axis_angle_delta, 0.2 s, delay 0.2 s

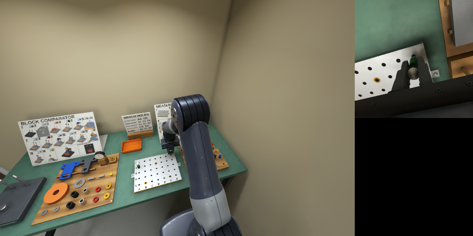R 511 50 33, -1 0 -100, 0 -100 0, 17. Base. Camera 25 132 706, 76 -20 -61, -25 -97 0

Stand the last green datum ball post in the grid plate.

position: 0.1 0.0 -0.5; rotation: 0.17 -0.98 0.08 0.1; gripper: 0.0
base: 0.0 0.0 0.0
